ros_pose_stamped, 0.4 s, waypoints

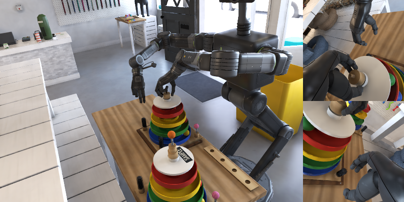R 480 -273 203, 0 0 -100, 40 92 0, 49, tips 15 15 124, 23 79 125, 6 79 125, -10 41 66, -21 39 60. L 400 -111 276, -1 0 -100, -85 53 1, 39, tips 16 -19 125, 24 -73 126, 6 -73 125, -10 -40 66, -22 -39 60. Base. Camera 890 879 845, -33 -81 -48, -90 42 -10
right_pose: {position: {x: 0.4803, y: -0.2731, z: 0.2034}, orientation: {x: 0.205, y: 0.979, z: 0.001, w: 0.001}}
right_gripper: {position: 0.0494}
right_thumb: {thumb_x: 0.0151, thumb_y: 0.0146, thumb_z: 0.1244}
right_index: {index_x: 0.0234, index_y: 0.0787, index_z: 0.1255}
right_middle: {middle_x: 0.0060, middle_y: 0.0792, middle_z: 0.1253}
right_ring: {ring_x: -0.0099, ring_y: 0.0407, ring_z: 0.0660}
right_little: {little_x: -0.0210, little_y: 0.0387, little_z: 0.0595}
left_pose: {position: {x: 0.4003, y: -0.1113, z: 0.2761}, orientation: {x: 0.483, y: -0.875, z: -0.004, w: 0.003}}
left_gripper: {position: 0.0393}
left_thumb: {thumb_x: 0.0155, thumb_y: -0.0191, thumb_z: 0.1247}
left_index: {index_x: 0.0242, index_y: -0.0733, index_z: 0.1255}
left_middle: {middle_x: 0.0059, middle_y: -0.0734, middle_z: 0.1253}
left_ring: {ring_x: -0.0100, ring_y: -0.0402, ring_z: 0.0658}
left_little: {little_x: -0.0215, little_y: -0.0392, little_z: 0.0595}
base: {forward: 0.0000, left: 0.0000, turn_left: 0.000}

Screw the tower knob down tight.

right_pose: {position: {x: 0.4798, y: -0.2739, z: 0.2027}, orientation: {x: 0.208, y: 0.978, z: 0.001, w: -0.001}}
right_gripper: {position: 0.0493}
right_thumb: {thumb_x: 0.0154, thumb_y: 0.0152, thumb_z: 0.1242}
right_index: {index_x: 0.0234, index_y: 0.0782, index_z: 0.1254}
right_middle: {middle_x: 0.0060, middle_y: 0.0796, middle_z: 0.1252}
right_ring: {ring_x: -0.0101, ring_y: 0.0404, ring_z: 0.0662}
right_little: {little_x: -0.0214, little_y: 0.0387, little_z: 0.0597}
left_pose: {position: {x: 0.4004, y: -0.1129, z: 0.2769}, orientation: {x: 0.815, y: -0.580, z: -0.003, w: -0.001}}
left_gripper: {position: 0.0392}
left_thumb: {thumb_x: 0.0158, thumb_y: -0.0202, thumb_z: 0.1246}
left_index: {index_x: 0.0242, index_y: -0.0734, index_z: 0.1255}
left_middle: {middle_x: 0.0059, middle_y: -0.0735, middle_z: 0.1252}
left_ring: {ring_x: -0.0101, ring_y: -0.0402, ring_z: 0.0650}
left_little: {little_x: -0.0209, little_y: -0.0392, little_z: 0.0590}
base: {forward: 0.0005, left: -0.0002, turn_left: 0.000}
